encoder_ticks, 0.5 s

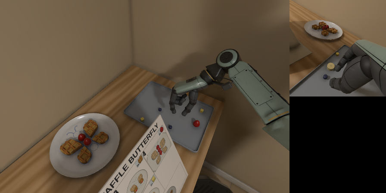R joints 15 -3 101 42 -92 -49, 450 65 98, -23 26 -94, 72 70 1, 10, tips 20 35 149, 21 77 150, 8 52 90, -13 49 79. Torso joints 839. Base. Camera 217 390 593, 57 -36 -74, -52 -85 2
2218,2016,3193,2525,1007,1493,10,20,35,149,21,77,150,8,52,90,-13,49,79,839,0,0,2048

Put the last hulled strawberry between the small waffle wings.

2411,1992,3202,2522,960,1422,10,20,34,149,21,77,150,8,53,90,-13,49,79,839,0,0,2048
